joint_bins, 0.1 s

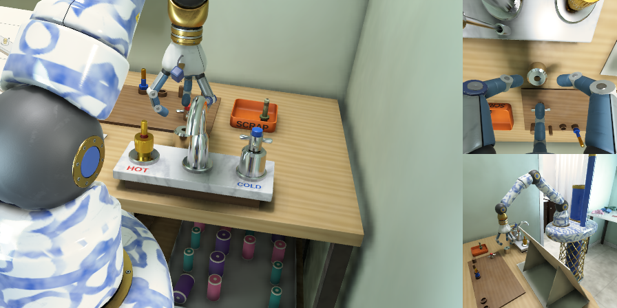R joints 13 41 13 91 -11 50 -58, 571 -36 940, 0 0 -100, 47 88 0, 60, tips 0 -38 140, 33 19 139, -33 19 139. Torso joints 582. Base. Camera -282 -191 1372, 85 4 -52, 11 -99 10

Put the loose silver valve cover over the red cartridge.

128 132 127 127 127 126 128 108 128 128 128 128 128 128 128 128 128 128 128 128 128
